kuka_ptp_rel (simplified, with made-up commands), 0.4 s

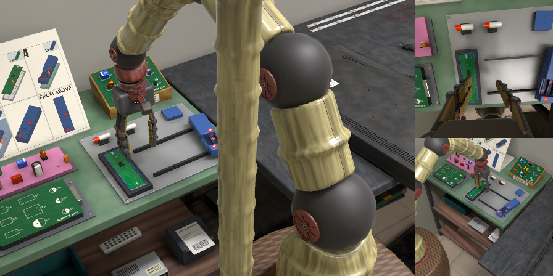R joints -16 30 25 83 0 41 6, 641 181 76, 1 1 -100, 17 -99 0, 64. Torso joints 302. Base. Camera -466 390 965, 74 -27 -62, -35 -94 -2

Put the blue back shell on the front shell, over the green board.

PTP_REL {A1 9.07, A2 0.55, A3 -0.33, A4 -1.10, A5 -0.29, A6 0.73, A7 -4.95}
